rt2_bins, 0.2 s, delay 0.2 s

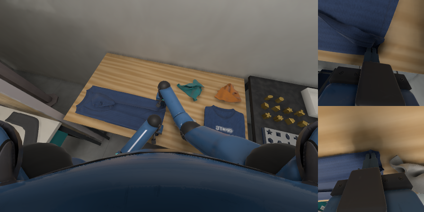R 539 -31 817, 1 0 -100, -24 -97 0, 4. L 318 24 817, 1 0 -100, -25 -97 0, 3. Base. Head 0 63. Camera 92 0 1653, 46 0 -89, 0 -100 0

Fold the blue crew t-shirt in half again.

0 128 128 130 128 127 128 246 128 128 129 128 128 128 244 128 128 128 128 128
